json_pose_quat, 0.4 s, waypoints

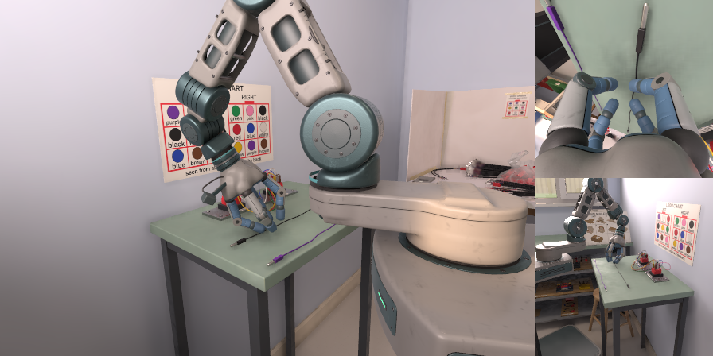R 382 -179 879, -48 -16 -86, 33 -94 -1, 36, tips 0 -27 158, 24 0 156, 0 27 157, -27 0 157. Base. Camera 239 434 1120, 22 -95 -22, -98 -22 -4
{"arm": {"position": [0.382, -0.179, 0.879], "rotation": [0.039, 0.951, 0.163, -0.261], "gripper": 0.036, "thumb": [0.000, -0.027, 0.158], "index": [0.024, 0.000, 0.156], "middle": [0.000, 0.027, 0.157], "ring": [-0.027, 0.000, 0.157]}, "base": [0.000, 0.000, 0.000]}

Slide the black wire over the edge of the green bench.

{"arm": {"position": [0.411, -0.128, 0.878], "rotation": [0.038, 0.951, 0.164, -0.260], "gripper": 0.037, "thumb": [0.000, -0.028, 0.157], "index": [0.031, 0.000, 0.158], "middle": [0.000, 0.028, 0.157]}}
